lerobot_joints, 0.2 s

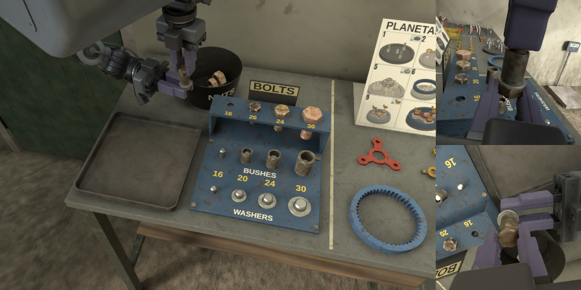R joints 80 -13 -119 98 -65 -14 2, 256 95 261, 1 1 -100, -31 95 1, 23. L joints 16 45 -96 78 31 50 37, 255 98 190, 26 -96 0, -96 -26 0, 23. Torso joints 748. Base. Camera -185 -409 804, 46 42 -78, 67 -74 1
{"right_j1.pos": 80.0, "right_j2.pos": -12.9, "right_j3.pos": -118.7, "right_j4.pos": 97.6, "right_j5.pos": -64.5, "right_j6.pos": -13.5, "right_j7.pos": 1.9, "right_grip.pos": 25, "left_j1.pos": 16.2, "left_j2.pos": 45.3, "left_j3.pos": -96.1, "left_j4.pos": 78.3, "left_j5.pos": 30.5, "left_j6.pos": 49.8, "left_j7.pos": 36.6, "left_grip.pos": 25, "t1.pos": 748.0, "forward.pos": 0.0, "left.pos": 0.0, "turn_left.pos": 0.0}

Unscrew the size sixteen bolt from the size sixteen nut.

{"right_j1.pos": 80.2, "right_j2.pos": -13.3, "right_j3.pos": -118.7, "right_j4.pos": 97.0, "right_j5.pos": -64.8, "right_j6.pos": -12.5, "right_j7.pos": -24.7, "right_grip.pos": 12, "left_j1.pos": 16.4, "left_j2.pos": 45.5, "left_j3.pos": -96.1, "left_j4.pos": 78.7, "left_j5.pos": 30.5, "left_j6.pos": 49.4, "left_j7.pos": 36.6, "left_grip.pos": 0, "t1.pos": 747.0, "forward.pos": -0.2, "left.pos": 0.0, "turn_left.pos": 0.0}
